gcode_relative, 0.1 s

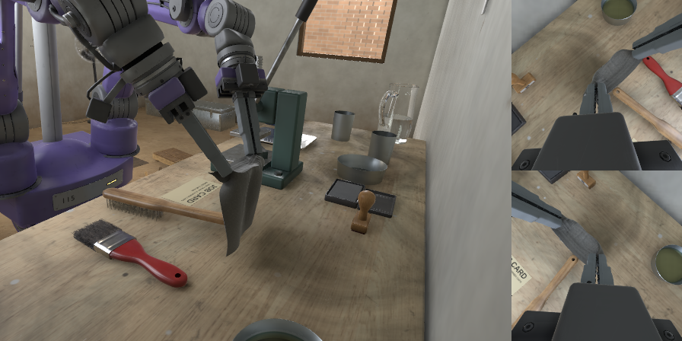R 595 -205 155, 43 38 -82, 66 -75 0, 3. L 594 -108 156, 44 -37 -82, -63 -78 1, 3. Camera 818 -569 325, -39 84 -38, 89 45 7

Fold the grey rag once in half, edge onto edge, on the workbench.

T1 G91 G1 X6.9 Y0.6 Z-6.2 A0.0 B0.0 C0.0 S5.7
T2 G91 G1 X6.9 Y0.4 Z-6.2 A0.0 B0.0 C0.0 S5.8
